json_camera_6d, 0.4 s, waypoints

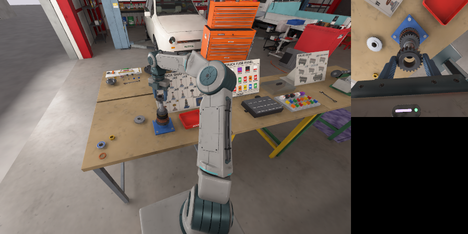R -89 -117 791, 0 72 70, 91 30 -30, 57. Camera 723, 0 -72 -69
{"arm": {"position": [-0.089, -0.117, 0.791], "rotation": [0.424, -0.628, 0.652, 0.905, 0.298, -0.302], "gripper": 0.057}}

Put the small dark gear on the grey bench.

{"arm": {"position": [-0.131, -0.099, 0.772], "rotation": [0.372, -0.644, 0.668, 0.928, 0.263, -0.264], "gripper": 0.046}}
